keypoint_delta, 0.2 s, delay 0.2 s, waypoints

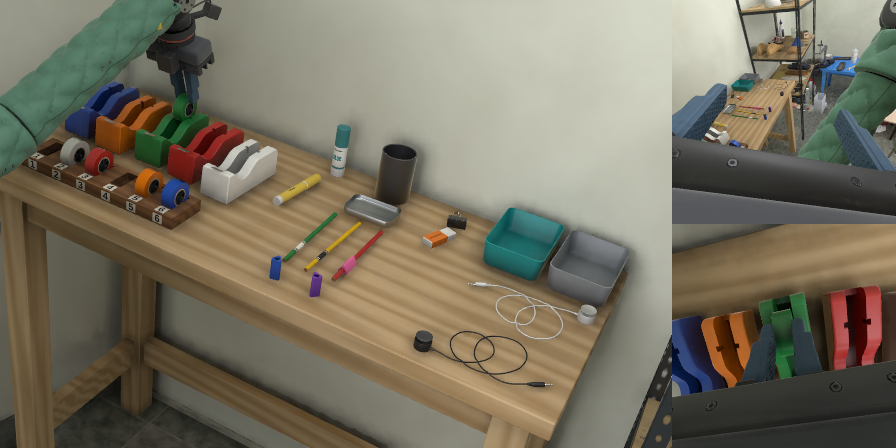R -179 678 1495, 15 95 27, 89 -1 -46, 18. L -530 303 1034, 98 14 -15, -19 33 -92, 110. Camera 777, 7 52 85, 99 -13 0

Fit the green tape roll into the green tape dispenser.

R500511498515499497485499512 L499500500501500501501500500
